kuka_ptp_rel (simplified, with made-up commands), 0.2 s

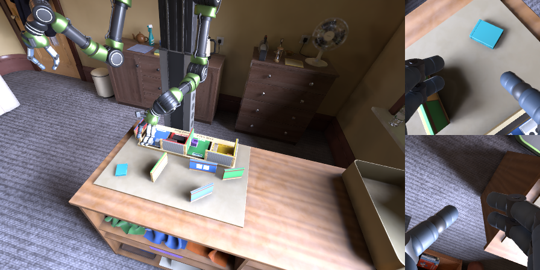R joints 21 17 124 -22 -105 -158, 490 -422 403, 0 0 -100, -56 83 0, 30, tips 0 -24 146, 12 23 146, -12 23 147. L joints -5 4 93 42 -89 43, 576 81 174, 57 -23 -79, -59 -78 -20, 58, tips 0 38 146, 12 -37 147, -12 -37 146. Torso joints 769. Base. Camera 1135 497 825, -72 -15 -68, -28 96 8

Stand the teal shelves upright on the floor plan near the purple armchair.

R: GRIP(29.3)
L: PTP_REL {A1 -7.50, A2 1.48, A3 -2.91, A4 -7.95, A5 18.04, A6 18.74}
L: GRIP(58.2)
